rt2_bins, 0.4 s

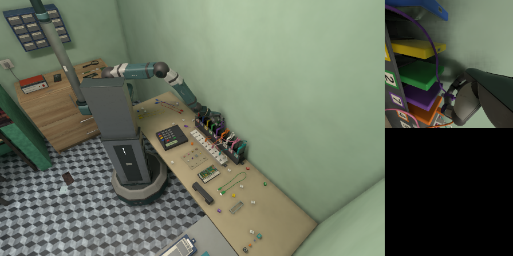R -101 -736 185, -65 -48 -59, 59 -80 0, 1, tips 17 36 106, 19 59 108, 7 45 63. Base. Camera -1115 -422 1249, 68 -7 -73, -8 -100 1

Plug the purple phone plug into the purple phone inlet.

0 128 127 126 128 128 129 255 128 128 128 128 128 128 128 128 128 128 128 128
